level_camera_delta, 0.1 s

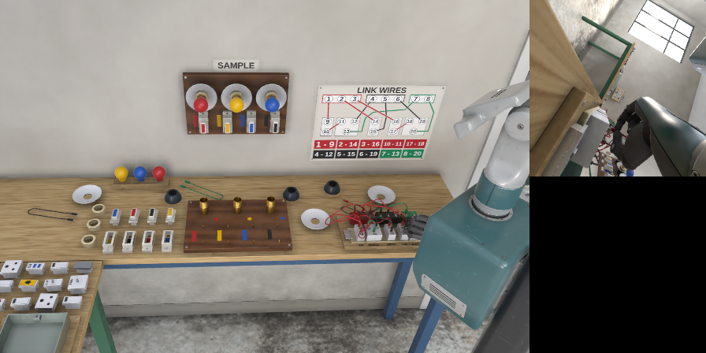R 461 992 1024, -83 21 51, -53 -2 -85, 0, tips 17 38 107, 19 52 109, 7 45 62, -10 44 55, -22 43 51. Base. Camera 1916, 2 63 78, 100 -3 0

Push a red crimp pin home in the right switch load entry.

R501504501501500501500t503515491i503485489m500500500r500500500l500500500 B500500500
